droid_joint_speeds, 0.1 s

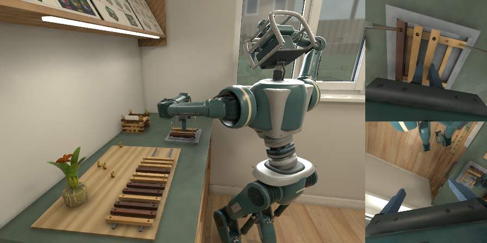R joints 161 39 -112 98 -34 109 -123, 302 -183 457, 0 0 -100, 0 100 0, 110. L joints 80 41 -85 89 -98 88 99, 512 211 60, 1 0 -100, 79 -62 0, 15. Torso joints 384. Base. Camera -574 776 550, 84 -43 -34, -46 -89 -2

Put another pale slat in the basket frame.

[0.00, 0.00, 0.00, 0.00, 0.00, 0.00, 0.00, 0.00, -0.05, -0.01, -0.02, -0.01, -0.04, -0.05, 0.00, 1.00, 0.000, 0.000, 0.000, 0.00]
